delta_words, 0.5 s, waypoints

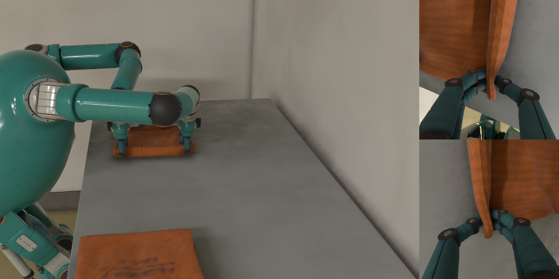R -79 737 1723, -6 93 37, -14 -37 92, 4, tips 0 -15 144, 12 5 147, -12 8 147. L -297 738 1696, -5 93 37, 14 37 -92, 6, tips 0 15 145, 12 -9 147, -12 -8 146. Base. Camera 763, 0 38 93, 100 -1 0

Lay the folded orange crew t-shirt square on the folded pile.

R up 36 near 1 tipnear 3 close 4t500529484i500476485m500474486 L up 37 near 2 tipnear 4 close 6t500470483i500525487m500523487 B500500500
